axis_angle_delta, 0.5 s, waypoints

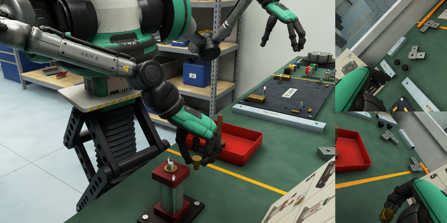R 420 -52 92, 0 0 -100, 64 77 0, 18, tips 15 29 124, 24 63 125, 6 61 125, -9 40 58, -21 40 53. L 315 446 258, 1 0 -100, -100 0 -1, 96, tips 15 12 123, 21 -106 124, 4 -106 125, -12 -107 122, -28 -104 102. Base. Camera 777 -443 435, -69 60 -40, 66 75 -2

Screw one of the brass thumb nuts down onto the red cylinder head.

right position: -0.2 -2.2 6.3; rotation: -0.01 0.00 1.00 38.0; gripper: 0.3; thumb: 0.1 1.1 -0.3; index: -0.1 -0.5 -0.2; middle: -0.1 -0.6 -0.2; ring: -0.1 0.3 -0.2; little: 0.0 0.1 -0.1
left position: 0.0 0.0 0.0
base: 0.0 0.0 0.0
